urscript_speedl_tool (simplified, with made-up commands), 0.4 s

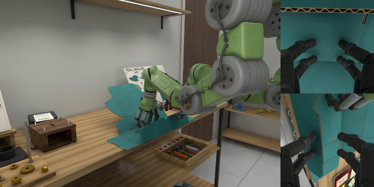R 160 300 977, -41 82 41, -57 -58 58, 39, tips 19 -28 146, 18 27 147, -18 28 147, -18 -33 147. L 26 357 943, -11 99 11, -70 0 -71, 40, tips 18 28 147, 18 -29 146, -18 -28 147, -18 28 147. Base. Camera 377, 0 20 98, 100 1 0

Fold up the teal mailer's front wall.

right: speedl(in_tool([0.001, -0.059, -0.067, 0.00, 0.00, 0.00]), a=5)
right: rq_move(185)
right: set_thumb([0.000, 0.000, 0.000])
right: set_index([0.000, -0.013, 0.000])
right: set_middle([0.000, -0.016, 0.000])
right: set_ring([0.000, 0.020, -0.003])
left: speedl(in_tool([0.000, 0.000, 0.000, 0.00, 0.00, 0.00]), a=5)
left: rq_move(158)
left: set_thumb([0.000, 0.000, 0.000])
left: set_index([0.000, 0.000, 0.000])
left: set_middle([0.000, 0.000, 0.000])
left: set_ring([0.000, 0.000, 0.000])
set_base([0.000, 0.000, 0.000])
